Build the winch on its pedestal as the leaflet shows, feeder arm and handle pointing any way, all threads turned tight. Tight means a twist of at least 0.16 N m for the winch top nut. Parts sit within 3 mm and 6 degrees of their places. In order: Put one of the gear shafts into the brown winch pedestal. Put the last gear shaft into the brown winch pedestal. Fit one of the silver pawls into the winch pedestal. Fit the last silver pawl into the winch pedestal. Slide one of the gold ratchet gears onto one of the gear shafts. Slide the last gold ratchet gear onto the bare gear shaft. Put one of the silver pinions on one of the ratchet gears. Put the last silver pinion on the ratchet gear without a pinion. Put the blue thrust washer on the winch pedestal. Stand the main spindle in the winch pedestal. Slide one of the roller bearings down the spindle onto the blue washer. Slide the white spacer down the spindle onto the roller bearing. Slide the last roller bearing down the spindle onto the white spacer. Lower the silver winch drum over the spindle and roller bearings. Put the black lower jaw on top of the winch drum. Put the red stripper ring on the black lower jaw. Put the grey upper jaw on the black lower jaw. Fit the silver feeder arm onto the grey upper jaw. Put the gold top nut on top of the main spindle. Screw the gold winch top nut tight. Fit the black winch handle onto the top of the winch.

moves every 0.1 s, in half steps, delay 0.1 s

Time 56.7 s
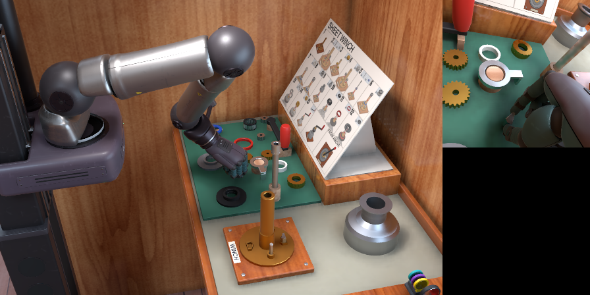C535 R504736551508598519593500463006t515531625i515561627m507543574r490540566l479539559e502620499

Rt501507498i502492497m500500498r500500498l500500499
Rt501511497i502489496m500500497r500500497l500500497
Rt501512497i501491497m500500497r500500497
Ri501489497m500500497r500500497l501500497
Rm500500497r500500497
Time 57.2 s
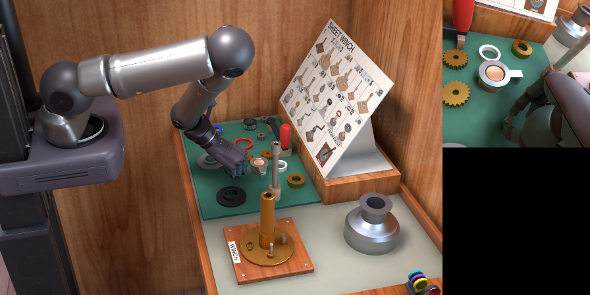C535 R504736551508598519593500463005t515531625i516560626m507543571r490540562l479539556e502620499

Rm500500497r500500497l501501498
Rm500500497r500500497l500500498
hold
R498496498m500500497r500501497l500500498
R499480494500504500500e498488488
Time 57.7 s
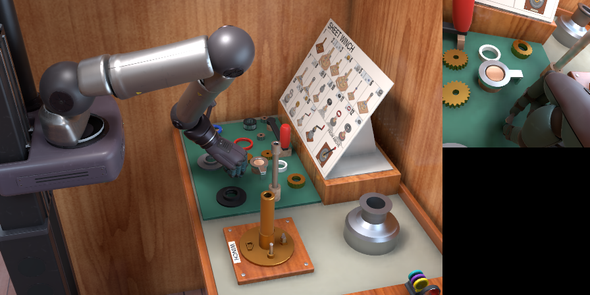C535 R504736551508598519593500463005t515531625i516559626m507544566r491540558l479540553e502620499

R498464484500508500500m500500497l500501499
R498460449500526500500m500501498r499501499l500501499
R499466413500544500500
R501476381500560500500e487482430
R501482365500570500500m500501499r500502499l500501499e484488417
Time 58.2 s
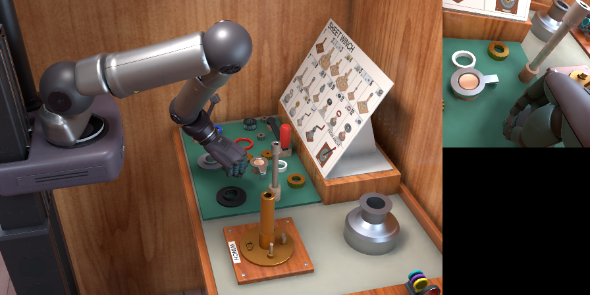C535 R505729538512598517582500443006t515531625i516559626m507544563r490541557l478541551e500614490

R502486357500576500500e481490411
R502488355500578500500e475486410
R504490355500576500500e469484411
R504492355500572500500e461480410
R504492353500564500500e453476409
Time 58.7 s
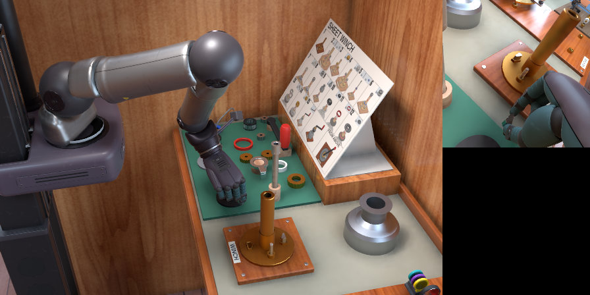C535 R506727510519598510544501410006t515531625i516559626m507545563r490543556l478542551e496612474

R504492355498552500500e447472413
R507494368498536500500e447472425
R510500388500522500500e451478437
R517510426500512500500e473494460
R523518465
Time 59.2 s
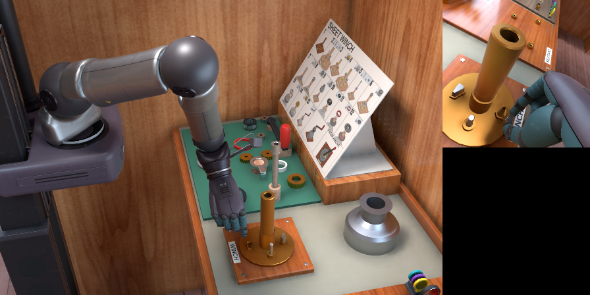C535 R508726480521598503513501401006t515531625i516559626m507545563r490543556l478542551e484606455

R517518490
hold
hold
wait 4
R498500504
hold
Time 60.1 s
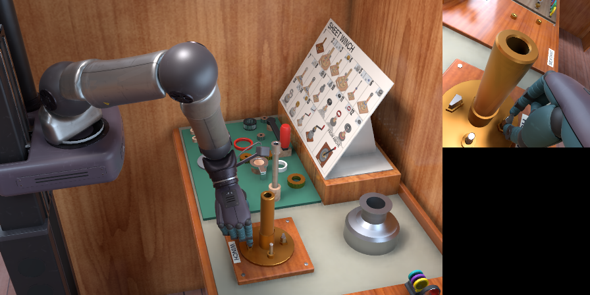C535 R511729479521598503513500401006t515531625i516559626m507545563r490543556l478542551e485608454

hold
hold
R498498500
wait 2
R498500500500496500500
R498504498500494498500
R498508498500494498500
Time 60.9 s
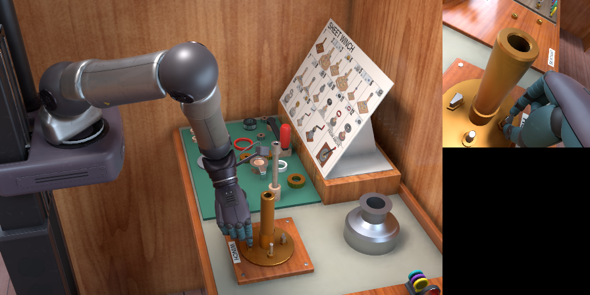C535 R511729479521598503514500401006t515531625i516559626m507545563r490543556l478542551e485608455

R498514500
R498516500
R498514500
R498510500
hold
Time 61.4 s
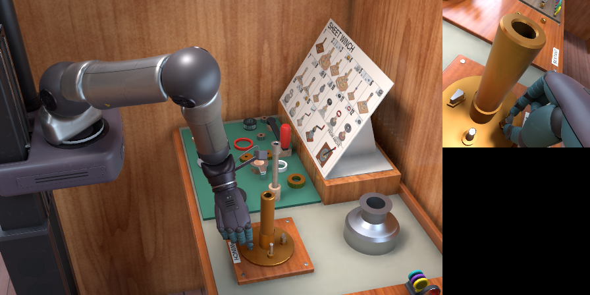C535 R511732479521598504516500401006t515531625i516559626m507545563r490543556l478542551e486611455

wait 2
Rt500506498i501495498
Rt499500500i500499500
Rt500498500i500502500
Rt500496500i499504500
Rt500492499i499509499m500500502r500499502l500499501
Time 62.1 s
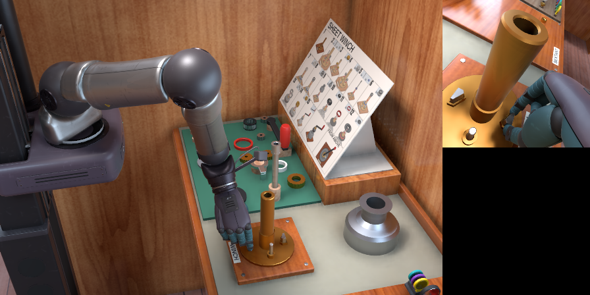C535 R511732479521598504516500401008t515530625i515561626m507545563r490543556l478542551e486611455

Rt500494500i499509499m500497504r500497503l501498505
Rt500499500i500505500m499499504r500498506l500499504
Ri501500500m499499507r500499504l501498504
Ri500498500m500500506l500499504
Ri500498500m500500505r500500502l501499504
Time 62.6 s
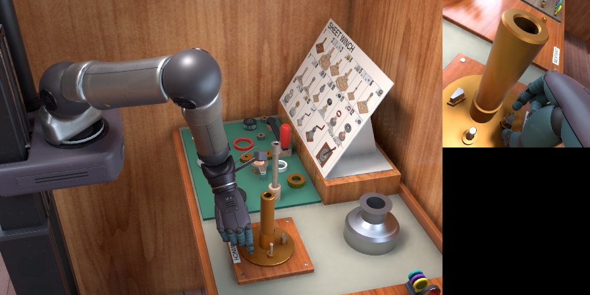C535 R511732479521598504516500401016t515525624i515569626m506543569r490540561l478539556e486611455

Rr500500502
Rm500500502r500500502
Rm500500502r500500502l500500501
Rr500500502
R498496500t500495500i500505500r500500502
R490480503500498500500t500489500i500511500
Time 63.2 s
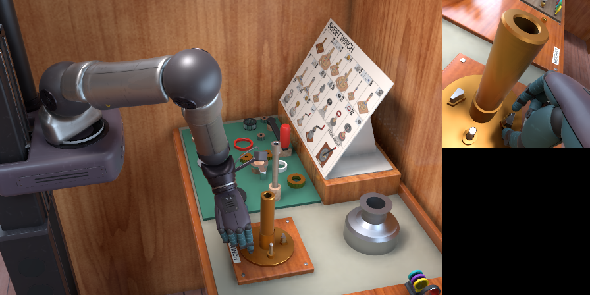C535 R511732479521598504516500401017t515525624i515569626m506543574r490540565l479539560e486611455

R480464514500496500500
R484462550500486500500e503478523
R492470592498474500500e524494545
R504482626498464500500e544510570
R512488645500456500500e548514583
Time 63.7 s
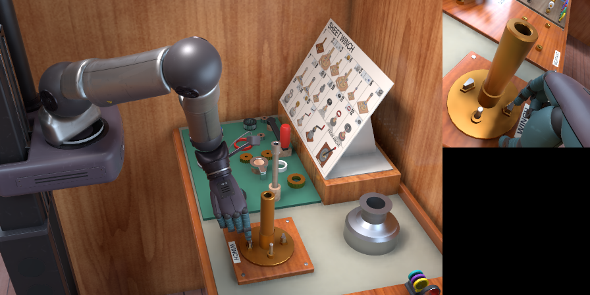C535 R509727489521598505526500403031t515515624i515579626m506543574r490540566l479539560e487607458

R515492653500452500500e548516595
R517496655500448500500e542518594
R519498656500446500500e536518595
R519500656500446500500e531516593
R523500654500450500500e525518592
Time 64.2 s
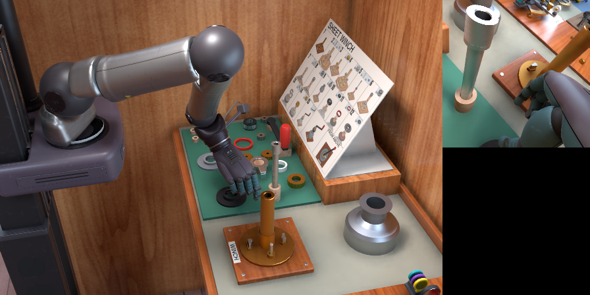C535 R513725526516598512562499422032t515515624i515579626m506543574r490540566l479539560e498611481

R527504655502456500500e521522591
R537506652502470500500e518530593
R544510647500482500500e516536597
R545512637e512542596
R543514620e507544586
